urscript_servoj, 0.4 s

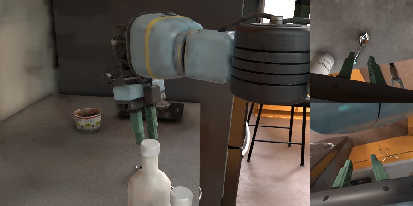R joints 24 116 44 141 -34 96 -116, 186 -279 318, 0 0 -100, 0 100 0, 40. L joints 106 0 -90 48 93 -101 17, 561 39 95, -17 11 -98, -52 -86 -1, 30. Torso joints 477. Camera 460 606 363, 14 -94 -31, -99 -15 2
servoj([0.4214, 2.0178, 0.7662, 2.4655, -0.5945, 1.6822, -2.0303]) # right
rq_move(161) # right
servoj([1.8554, 0.0053, -1.5718, 0.8458, 1.6145, -1.7633, 0.3051]) # left
rq_move(185) # left
set_torso([0.477])

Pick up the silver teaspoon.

servoj([1.8065, 0.0274, -1.5943, 0.8856, 1.6112, -1.8039, 0.2577]) # left
